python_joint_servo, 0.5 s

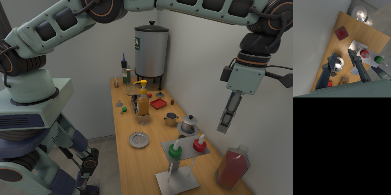R joints 20 59 6 41 -6 81 -153, 675 -205 240, 0 -1 -100, -68 -74 1, 48. Torso joints 409. Base. Camera 380 -491 510, 13 85 -52, 99 -13 4
arm.servo_j([0.344, 1.024, 0.112, 0.709, -0.105, 1.410, -2.665])
arm.gripper.move(0.048)
torso.move(0.409)
base.move(0.000, 0.000, 0.000)

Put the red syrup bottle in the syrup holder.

arm.servo_j([0.345, 0.962, 0.091, 0.816, -0.138, 1.262, -2.658])
